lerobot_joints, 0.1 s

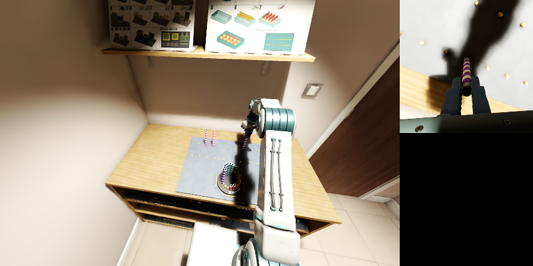R joints -2 50 -5 66 4 63 -33, 707 -15 949, 0 -1 -100, -49 87 -1, 12. Torso joints 531. Base. Camera 6 167 1550, 73 15 -66, 20 -98 0
{"j1.pos": -1.5, "j2.pos": 50.3, "j3.pos": -5.2, "j4.pos": 66.4, "j5.pos": 4.0, "j6.pos": 63.2, "j7.pos": -33.0, "grip.pos": 11, "t1.pos": 530.9, "forward.pos": 0.0, "left.pos": 0.0, "turn_left.pos": 0.0}

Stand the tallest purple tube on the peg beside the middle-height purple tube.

{"j1.pos": -1.5, "j2.pos": 49.6, "j3.pos": -5.2, "j4.pos": 66.0, "j5.pos": 4.0, "j6.pos": 64.3, "j7.pos": -32.9, "grip.pos": 9, "t1.pos": 531.0, "forward.pos": -0.2, "left.pos": 0.0, "turn_left.pos": 0.0}
